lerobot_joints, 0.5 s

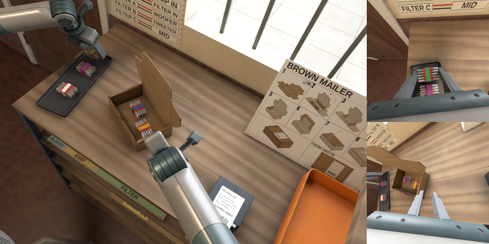R joints 118 28 -102 113 -83 49 -91, 586 48 122, 30 51 -81, 6 -85 -52, 30. L joints 122 70 -113 95 84 -82 51, 635 578 64, 33 18 -93, 47 -88 0, 69. Torso joints 506. Base. Camera 334 -271 888, 40 39 -83, 79 -60 10
{"right_j1.pos": 118.0, "right_j2.pos": 28.0, "right_j3.pos": -101.5, "right_j4.pos": 112.5, "right_j5.pos": -82.6, "right_j6.pos": 49.5, "right_j7.pos": -91.4, "right_grip.pos": 23, "left_j1.pos": 121.6, "left_j2.pos": 70.0, "left_j3.pos": -112.6, "left_j4.pos": 94.6, "left_j5.pos": 83.5, "left_j6.pos": -82.4, "left_j7.pos": 51.4, "left_grip.pos": 54, "t1.pos": 506.0, "forward.pos": 0.0, "left.pos": 0.0, "turn_left.pos": 0.0}

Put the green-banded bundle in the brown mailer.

{"right_j1.pos": 118.0, "right_j2.pos": 27.9, "right_j3.pos": -101.5, "right_j4.pos": 112.4, "right_j5.pos": -82.5, "right_j6.pos": 49.5, "right_j7.pos": -91.4, "right_grip.pos": 23, "left_j1.pos": 122.1, "left_j2.pos": 61.6, "left_j3.pos": -109.1, "left_j4.pos": 101.6, "left_j5.pos": 91.5, "left_j6.pos": -79.7, "left_j7.pos": 41.6, "left_grip.pos": 45, "t1.pos": 505.6, "forward.pos": -0.1, "left.pos": 0.0, "turn_left.pos": 0.0}
